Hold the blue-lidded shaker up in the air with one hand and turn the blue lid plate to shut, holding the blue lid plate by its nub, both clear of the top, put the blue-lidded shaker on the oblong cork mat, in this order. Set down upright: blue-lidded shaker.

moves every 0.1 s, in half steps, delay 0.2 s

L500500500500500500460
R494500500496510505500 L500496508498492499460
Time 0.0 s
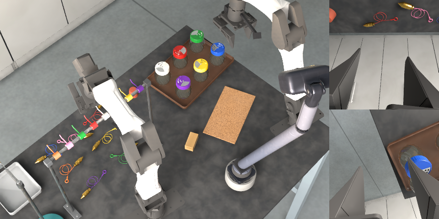C557 R556864557500600498416499446075 L431848480474586543415501447075

R483502501492526512500 L501488519495482496460
R475500501484548520500 L501474550494468498500
R470496504474570528500 L504458590496458501500
R472498505464590532500 L518448630500454508460
R473504501454602531500 L538448654505454520472
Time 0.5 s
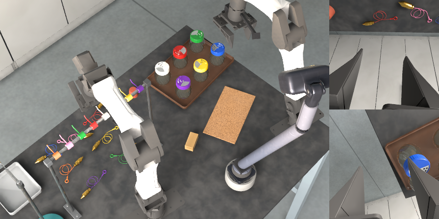C557 R555864557495600495411493455075 L430846484472587541419501442046

R471510500446608529500 L567452662512460532500
R466510503442610528500 L598456660521470545500
R461512506439610526500 L632454637528482558500
R460514508435608523500 L657446606534494565500
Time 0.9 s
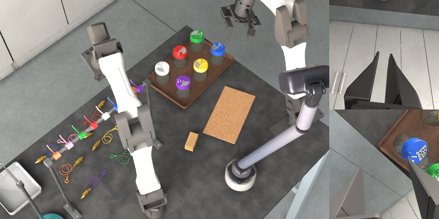C557 R553864559476596485403476502075 L440838510457580542427496432018

R459514513431608522500 L673436580542506574500
R457512519431606522500 L683428558549516578500
R457514521430606522500 L689436530551522577500
R458516526427602523500 L695436503557526572500
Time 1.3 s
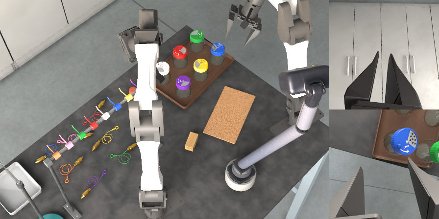C557 R551865560461589476414474543075 L464834521444563553424486437018

R460512524430596522500 L693432485563528563500
R466504524435588523500 L691436470568528552500
R474500518445574520500 L687456463567528542500
R483502508456556515500 L686482459564528530500
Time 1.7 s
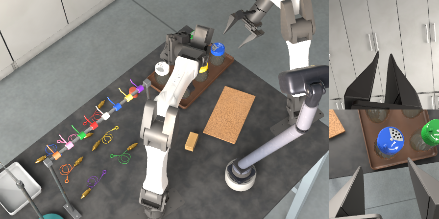C557 R547867561444578472440486579075 L493833519442535573419473449018

R491498504 L688500459561528519500
L693508463559528506500
L694506473559530496500
L696512488555532488500
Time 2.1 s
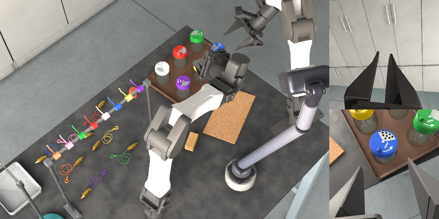C557 R546870561436571470458500591075 L520836513454510588414471458018

L672524492547530488500
L637532495534524491500
L594526497522518494500
hold
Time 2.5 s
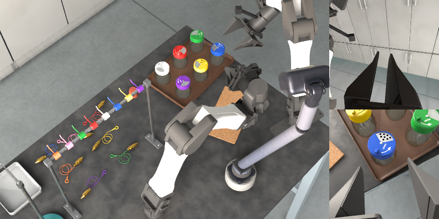C557 R545869562435570471460500592075 L545843511467495594408478467018

R499484502501504504500
L519482505
hold
R496504501500504500500 L515492504
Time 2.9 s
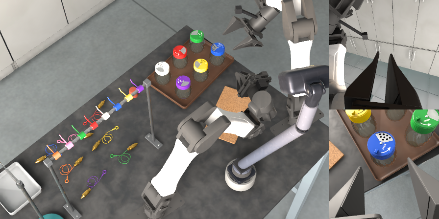C557 R545869562435570471460500592075 L550845510470491595407481469018

R485536500498504493500
R474560495495504488500
R460578487492504485500
R452586478490504485500
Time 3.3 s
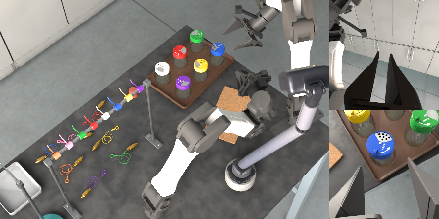C557 R544871562435570472461501592075 L550844511470490595407482469018

R447586473489502487500
R453578474
R460564479493504496500
R466554480494502498500
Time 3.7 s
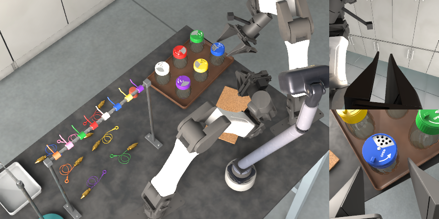C557 R537880557438572468460506592075 L550844511470490595407482469018

R473548478494502498500
R479542480492500498500
R485532481
hold
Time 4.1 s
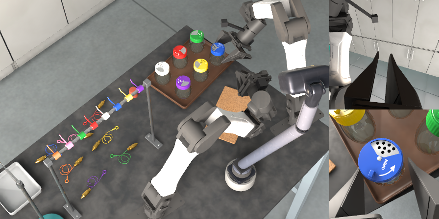C557 R534884556438572468460507592075 L550844511470490595407482469018

R494518492494502500460
R496516493494502500460
R496514491494502500460
R496514491494502500490
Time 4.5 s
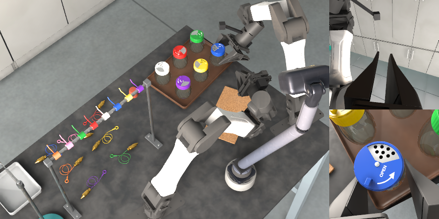C557 R533885555438572468460507592063 L550844511470490595407482469018

R498514491494500500490
R498514491494500498490
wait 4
R498480493
R498446493496500499500
R511416484498498499500
R526390472502496501500
R547378451509492505500
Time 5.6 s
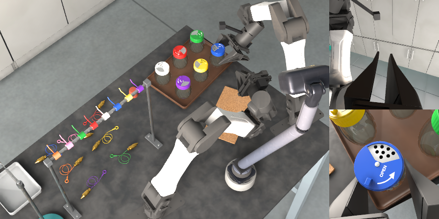C557 R534884554439572466461510591063 L550844511470490595407482469018

R561380422516486511500
R554396395522476519500
R537422369527464524500
R509442363531454530500
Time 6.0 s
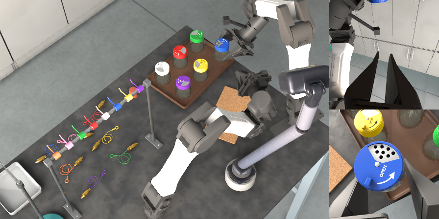C557 R540868547438572469457501590063 L550844511470490595407482469018

R485450375540448534500
R468450385544444537500
R462450398542448537500
R465456416533456532500
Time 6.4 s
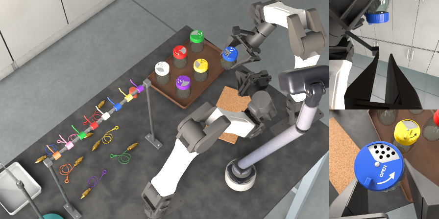C557 R540864530439572466439486578063 L550844511470490595407482469018

R473462432523468527500
R482470451513478520500
hold
hold
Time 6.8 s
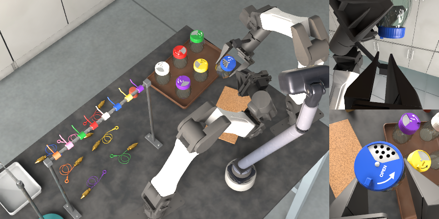C557 R537861522439571465430473566063 L550844511470490595407482469018

hold
L510492524503508488500
L505486543502510480500
L498482560503512474500
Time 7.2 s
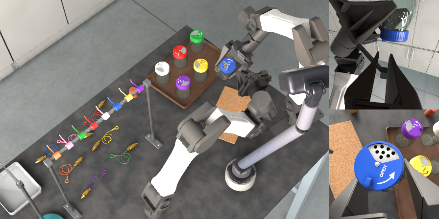C557 R537861521439571464429472565063 L550844511471490595406483469018

L489480570501510473500
L481486569502504478500
L483494560500502485500
L493498542
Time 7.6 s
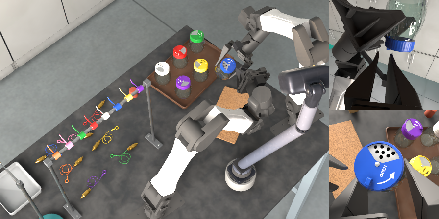C557 R537861521439571465429472565063 L549846518472492596405489472018

hold
hold
L501506513498502501482
hold
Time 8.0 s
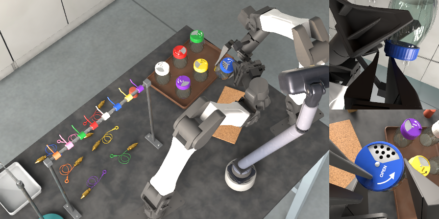C557 R537861521439571465429471564063 L548845521472493596404494471018

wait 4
R498488493499496504500 L513506506495518505500
R500496500502492499500 L519508499491534510500
R500498500503490497500 L527516493486556515500
R500498500503488497500 L533522484480578521500
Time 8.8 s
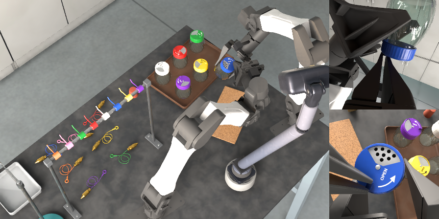C557 R537861521439571465429470564063 L547845522471493595405494471006

R500496500503486497500 L533526478474594526500
R498494499503486497500 L533528472470602531500
R499494498503484497500 L533530464470608533500
R497494495503484497500 L531534457468610533500
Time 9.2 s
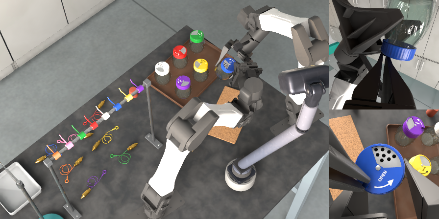C557 R537862522442573465426470560063 L548846521495497600401485495006

R497494495501484496500 L529538450468612533500
R497494495501484496500 L526538445468614533500
R498494493501484496500 L524526444470614531500
R498494493501482498500 L522516444471614529500
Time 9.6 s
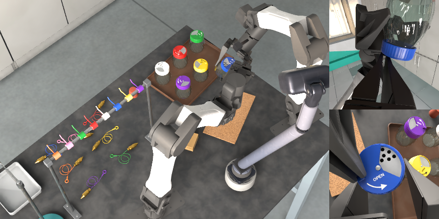C557 R537862522444574463423470556063 L548846519532508594409476533006

R498494491501482498500 L517524440469614529500
R498492493501484498500 L511532439465614530500
R498490493501484498500 L503534437463612529500
R496488491501484498500 L496534432463612527500
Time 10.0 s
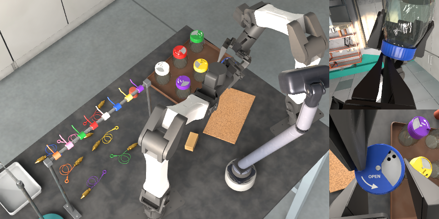C557 R538863522448576461419471551063 L547847517564521574432472568006

R497492495501486498500 L492534433462608525500
R499494496499486496500 L489530437462604523500
R497494495499488498500 L487522444466594517500
R497492495499488498500 L489512459471582515500
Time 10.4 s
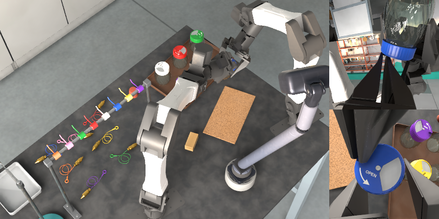C557 R538862522451577459416471545063 L545847515585539536472474593006

R495492496 L493504479481564509500
L499498498490544506500
R493492496498494499500 L501498502
hold
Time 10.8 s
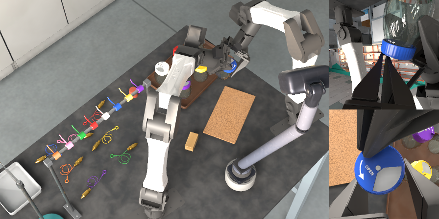C557 R538862522453578458414471542063 L544847515588546510499481598006

hold
L505500497503510497500
hold
hold
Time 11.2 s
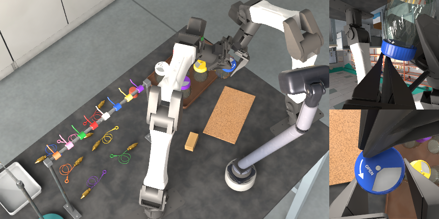C557 R538862522453578458414471542063 L543846515588548503506483598006

L506502500504508495512
hold
L504502499501506496500
hold
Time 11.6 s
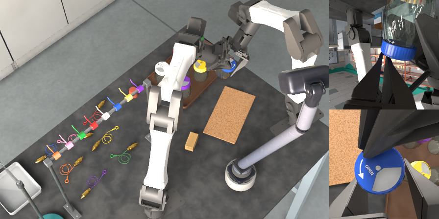C557 R538862522454578457414471542063 L543846515588548502507482598018

L501500498
L488486492496502499500
R494496498498498499500 L470470479
R495506488495510496500 L445458451496500499500
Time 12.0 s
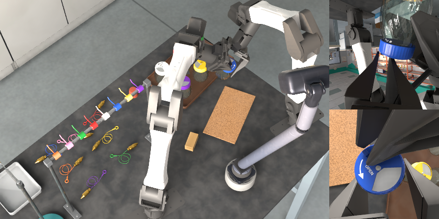C557 R538862521454578457413472541063 L543846515588547502508481598018

R495518474488524490500 L421450420496500499500
R497536443478538483500 L405444388
R504552410468548474500 L403442365
R507556388462550473500 L420448376501500496500
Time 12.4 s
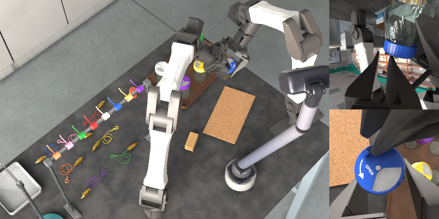C557 R537863521454578457414474544063 L538845511587549501508484598018

R506560381462548473500 L445464401
R507566394467542478500 L466484435499500496500
R504570410473532484500 L482496462
R501566436479522492500
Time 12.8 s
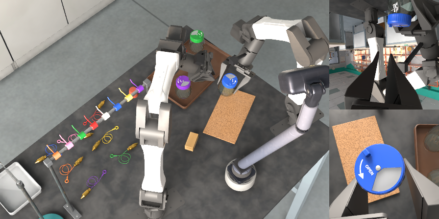C557 R542874503459577452422497562063 L526837495587549503506482598018

R496558462486514498500
R493544479489508501500
R491532487491504504500
R491522487 L499490489
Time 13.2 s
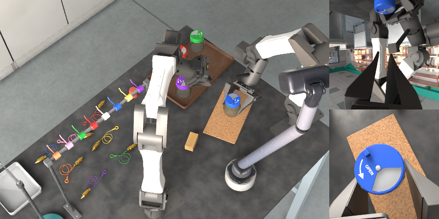C557 R544884494461577449427508568063 L525839494587549502506484598018

R497518489494502500500
hold
hold
R505518491498500493511
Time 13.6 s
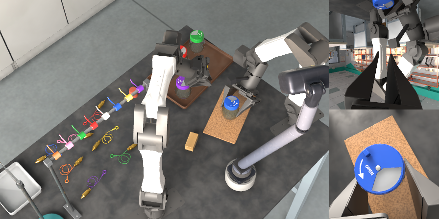C557 R543884494458574447427507568063 L525839494587549502506484598018

hold
R507518491
hold
hold
hold
